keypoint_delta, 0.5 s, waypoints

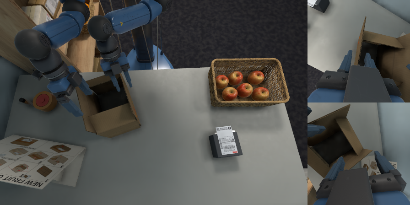R -268 537 173, 25 87 -43, -2 -43 -90, 94. L -139 597 261, 19 83 -52, -93 -1 -36, 40. Base. Camera 879, -3 95 30, 100 3 0

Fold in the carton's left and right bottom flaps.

R499499501503500500499501500 L500524500509499502490500495 B500500500
